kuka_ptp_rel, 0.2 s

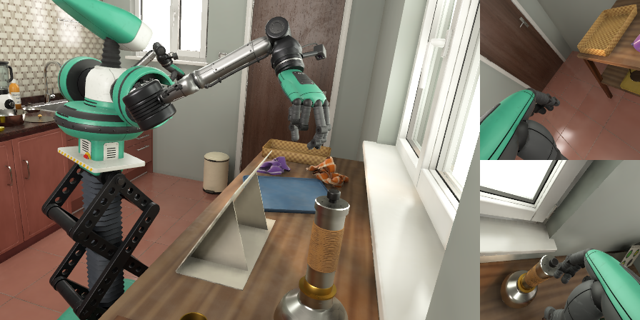R joints 89 129 -55 80 -124 99 -132, 10 -797 430, 1 1 -100, -31 -95 -1, 44, tips 15 17 124, 24 76 125, 6 76 125, -10 40 66, -22 39 60. L joints 64 47 -25 100 52 -101 25, 546 295 367, 0 0 -100, -100 0 0, 96, tips 15 12 123, 21 -106 124, 4 -106 125, -13 -107 122, -28 -104 102. Torso joints 303. Base. Camera -602 -1156 597, 72 62 -30, 67 -74 7

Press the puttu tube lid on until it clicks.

END
